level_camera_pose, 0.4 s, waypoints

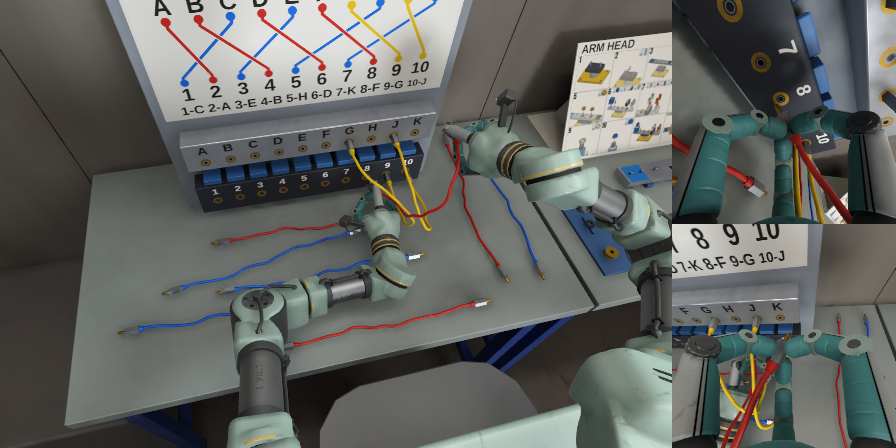R 247 565 595, -33 47 82, 83 56 1, 12, tips 0 -16 132, 11 3 131, -12 6 132. L 111 775 630, -11 7 99, -11 -99 5, 8, tips 0 16 131, 6 -3 128, -12 -8 132. Base. Camera 1698, 3 82 57, 100 -3 0
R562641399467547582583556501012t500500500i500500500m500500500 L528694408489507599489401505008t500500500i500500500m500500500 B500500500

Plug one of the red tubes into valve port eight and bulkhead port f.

R562641399467547582583556501000t499510493i496499499m510488490 L528694408489507599489401505000t500491494i493503497m513509490
